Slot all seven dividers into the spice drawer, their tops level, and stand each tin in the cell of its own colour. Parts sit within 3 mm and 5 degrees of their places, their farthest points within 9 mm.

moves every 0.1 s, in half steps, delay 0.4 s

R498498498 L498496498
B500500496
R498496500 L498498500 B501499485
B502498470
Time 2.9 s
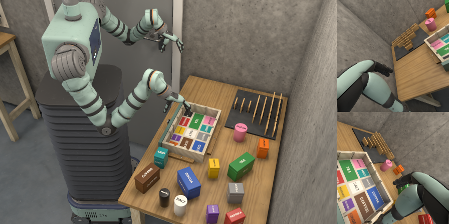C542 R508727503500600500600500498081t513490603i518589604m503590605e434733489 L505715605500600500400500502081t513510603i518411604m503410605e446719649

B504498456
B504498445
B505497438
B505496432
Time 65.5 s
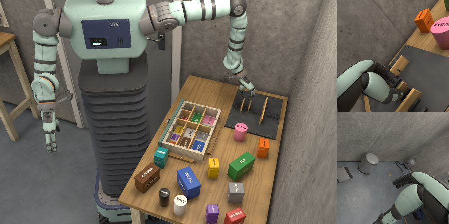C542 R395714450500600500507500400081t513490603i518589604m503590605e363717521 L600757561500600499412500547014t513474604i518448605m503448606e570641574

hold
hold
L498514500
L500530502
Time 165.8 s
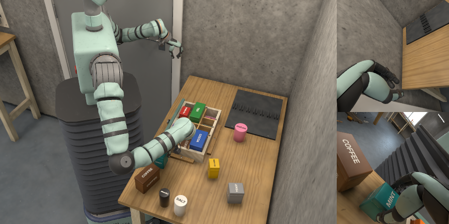C542 R491764476500600500408500539054t512505605i518572606m504571605e457717427 L510733620500600500403500477014t513474605i518448606m503448605e430719651

Ri500495500m500495500
Rt500504500i500495500m500495500
Rt500499500i500498500m499500500
Rt500505499i500498499m500499499
Rt501511499i500495499m500497499
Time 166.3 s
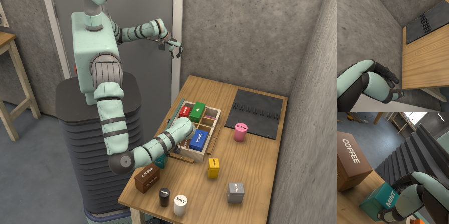C542 R491764476500600500408500539047t512508605i517568606m504568605e457717427 L510733620500600500403500477014t513474605i518448606m503448605e430719651

Rt501515498i500492499m500495499
Ri500492499
Rt501515498i500490499m500493499
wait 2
R498476498
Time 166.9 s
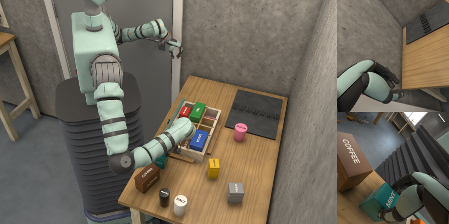C542 R491764476500600500408500538042t513510604i518565605m504565605e457717427 L510733620500600500403500477014t513474605i518448606m503448605e430719651

R498454498e513476482
R498434500e523464476
R501420504e532450471
R510420513e545450479
R524428525500502502500
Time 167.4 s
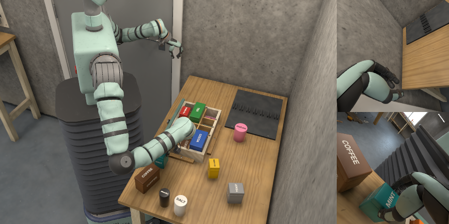C542 R491763476500600500408500539041t513511604i518564606m503564606e458715426 L510733620500600500403500477014t513474605i518448606m503448605e430719651

R544450546500516502500
R563474563500534500500
R572488570502556500500e537538545
R572496570502574498500e518550548
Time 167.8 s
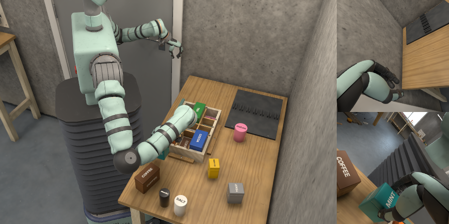C542 R492748477501600499408501539041t513511604i518564606m503564606e465706420 L510733620500600500403500477014t513474605i518448606m503448605e430719651

R570498570502582498500e509550547
R572498570502584498500e508548551
R572498570502586498500e508546553
R572498570500586498500e509542555
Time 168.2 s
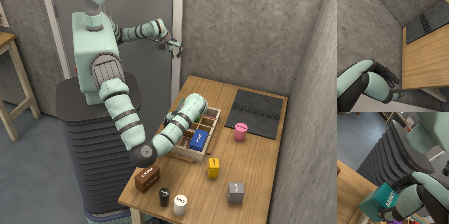C542 R505740490500600499420500560041t513511604i518564606m503564606e477707427 L511733620500600500403500477014t513474605i518448606m503448605e430720651

R572498570500584498500e512538561
R572498572502580498500
R572500570502564498500
R567498566501542496500
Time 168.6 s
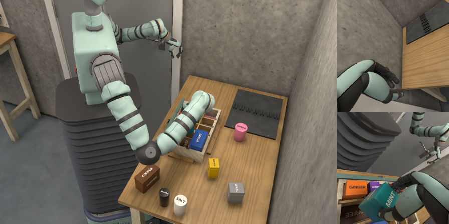C542 R522740505499600499472500596041t513511604i518564606m503564606e480717437 L510733620500600500403500477014t513474605i518448606m503448605e430720651

R553498552499522496500e532506560
R536498535500508498500
R517498518
hold
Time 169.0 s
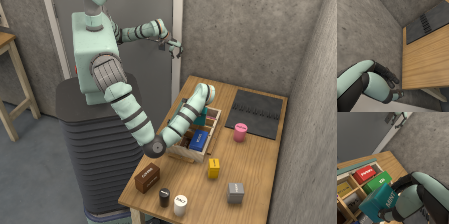C542 R538740521499600499528501596041t513511604i518564606m503564606e486722451 L510733620500600500403500476014t513474605i518448606m503448605e430719651

R498498498
hold
hold
hold
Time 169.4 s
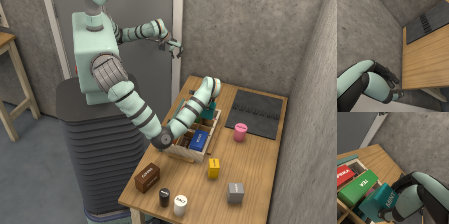C542 R547740529499600499537501593041t513511604i518564606m503564606e492722461 L511733620500600500403500477014t513474605i518448606m503448605e430720651

R500498500
hold
R500498498
hold
hold
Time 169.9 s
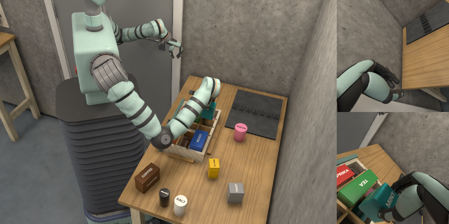C542 R547740529500600499537501593041t513511604i518564606m503564606e492723461 L510733620500600500403500477014t513474605i518448606m503448605e430720651

hold
R498504500
R498514500502498500500
R500522500
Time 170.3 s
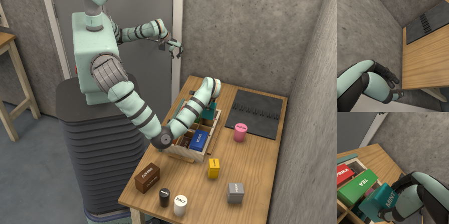C542 R548740529500600499537501593041t513511604i518564606m503564606e492723461 L510733620500600500403500477014t513474605i518448606m503448605e430720651

R500528500502498500500t500514498
R498536500
R498542498
R498546498
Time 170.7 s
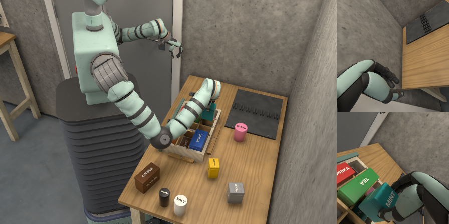C542 R548743529500600500537500593041t513511604i518564606m503564606e491723461 L510733620500600500403500477014t513474605i518448606m503448605e430720651

R498546500500500500500e482516515
R498540500e484514515
R498532498e489510510
R498516498
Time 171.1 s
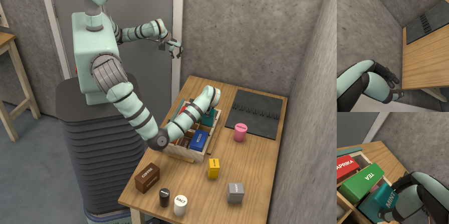C542 R548751529500600501536499593041t513510604i518564606m503564606e488726462 L510733620500600500403500477014t513474605i518448606m503448605e430720651

hold
hold
hold
hold
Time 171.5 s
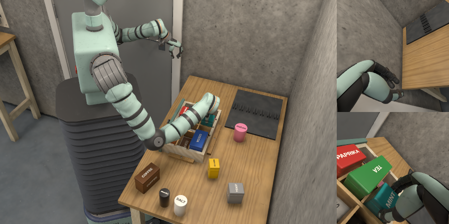C542 R548761529499600501536500593041t513510604i518564606m503564606e484729465 L510733620500600500403500477014t513474605i518448606m503448605e430720651

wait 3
R498498498
R498500498t500511499i500493499m500496499
Rt500504500i500498500m500498500
R498496500t500499500i500501500m500501500
Rt500499500
R500492500t500498500i500502500m500502500
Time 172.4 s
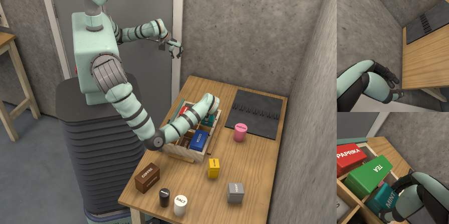C542 R548762529500600501536499593041t513510604i518564606m503564606e484729465 L510733620500600500403500477014t513474605i518448606m503448605e430720651

R500478498t500498500i500503500m500503500
R498462498t500495500i500507500m500507500
R498456498i500507500m500507500
R498460498t500498500
R498476500t500501500
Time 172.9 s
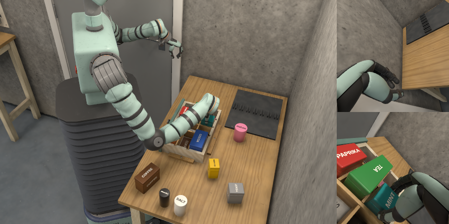C542 R548761529500600501536499593045t512508605i518566606m503566606e484729465 L510733620500600500403500477014t513474605i518448606m503448605e430720651

R498490500
hold
hold
B499501500
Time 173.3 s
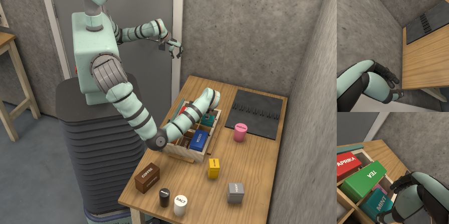C542 R548753529500600501536499593056t512504605i518573606m503573606e487727463 L510733620500600500403500477014t513474605i518448606m503448605e430720651

B493506501
B483515503
B477521503
B480519503
B490510502
